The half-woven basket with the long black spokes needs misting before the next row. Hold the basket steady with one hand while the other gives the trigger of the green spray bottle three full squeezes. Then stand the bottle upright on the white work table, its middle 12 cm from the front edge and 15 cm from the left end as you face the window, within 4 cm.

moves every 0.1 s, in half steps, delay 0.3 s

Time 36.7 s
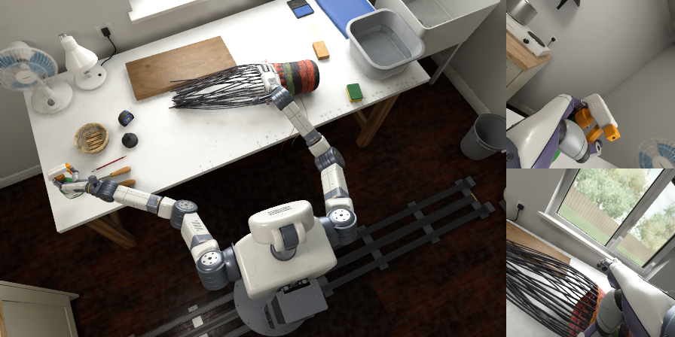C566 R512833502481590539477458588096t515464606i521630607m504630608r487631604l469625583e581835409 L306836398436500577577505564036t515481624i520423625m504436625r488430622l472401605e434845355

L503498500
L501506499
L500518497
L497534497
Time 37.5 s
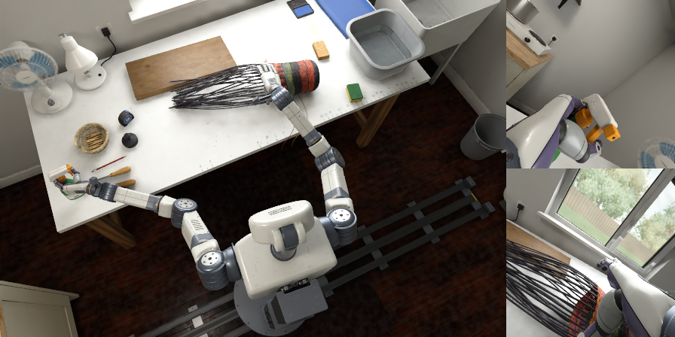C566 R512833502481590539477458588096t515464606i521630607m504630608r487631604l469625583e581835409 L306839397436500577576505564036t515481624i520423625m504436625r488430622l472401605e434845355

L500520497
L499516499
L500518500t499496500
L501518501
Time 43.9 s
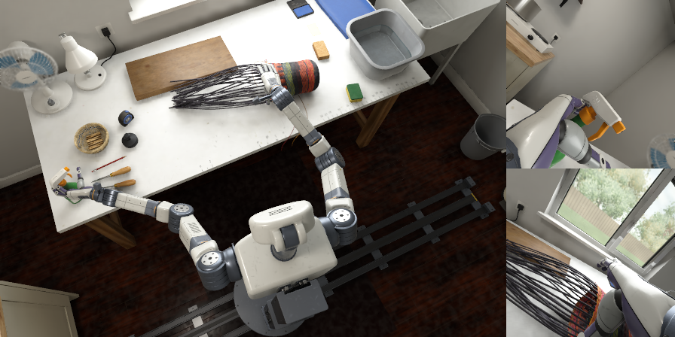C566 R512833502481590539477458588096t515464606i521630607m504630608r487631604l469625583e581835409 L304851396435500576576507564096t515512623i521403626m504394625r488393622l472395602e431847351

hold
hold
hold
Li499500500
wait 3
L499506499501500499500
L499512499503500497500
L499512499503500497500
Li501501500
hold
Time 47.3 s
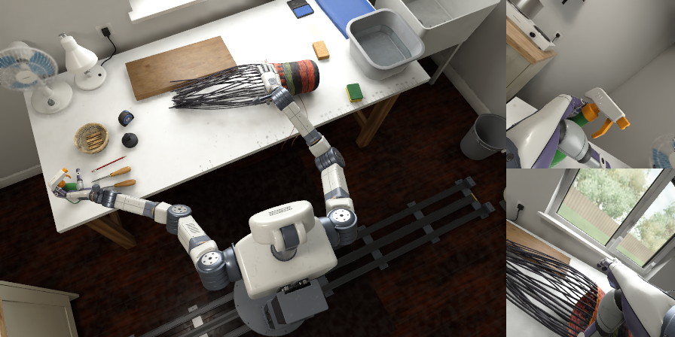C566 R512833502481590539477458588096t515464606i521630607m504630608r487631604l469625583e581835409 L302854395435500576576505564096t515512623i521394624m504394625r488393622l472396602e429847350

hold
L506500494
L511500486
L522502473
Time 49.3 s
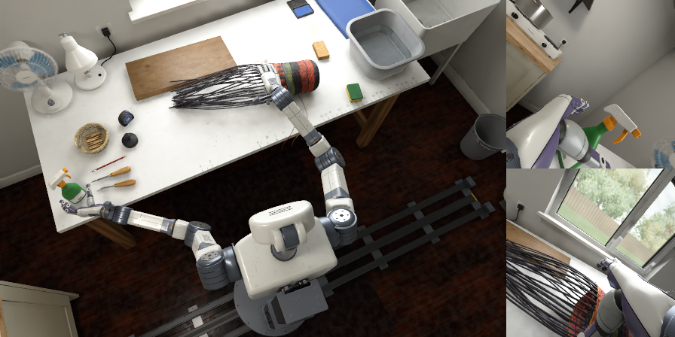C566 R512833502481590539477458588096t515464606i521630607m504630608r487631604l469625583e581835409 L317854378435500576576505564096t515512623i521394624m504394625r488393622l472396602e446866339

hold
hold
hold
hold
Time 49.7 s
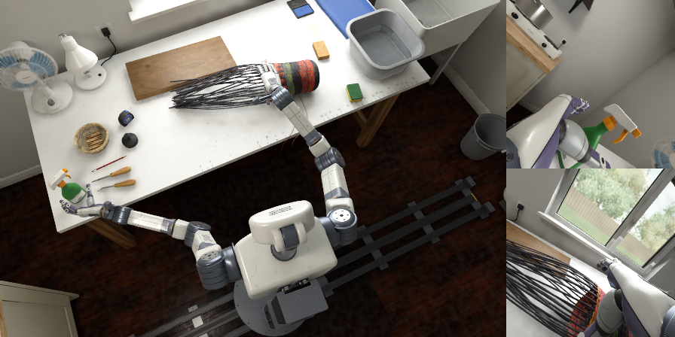C566 R512833502481590539477458588096t515464606i521630607m504630608r487631604l469625583e581835409 L317854378435500576576505564096t515512623i521394624m504394625r488393622l472396602e446866339

done
